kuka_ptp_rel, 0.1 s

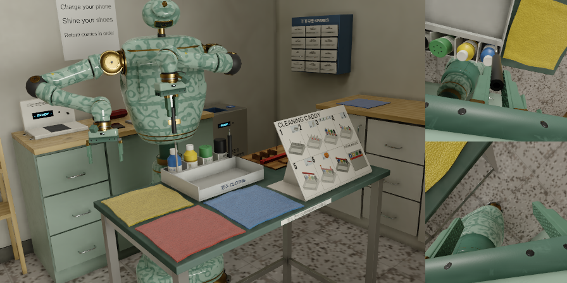R joints 12 80 -45 139 71 -87 103, 273 -333 114, 16 -4 -99, -29 -96 0, 110. L joints 90 -3 -79 80 127 -125 141, 421 -82 300, 1 0 -100, 26 -97 0, 17. Torso joints 416. Base. Camera 1879 -486 610, -90 35 -27, 37 93 -5

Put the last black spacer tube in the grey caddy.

L: PTP_REL {A1 -0.26, A2 0.00, A3 -0.07, A4 0.00, A5 -0.34, A6 0.16, A7 -0.13}
L: GRIP(0.1)
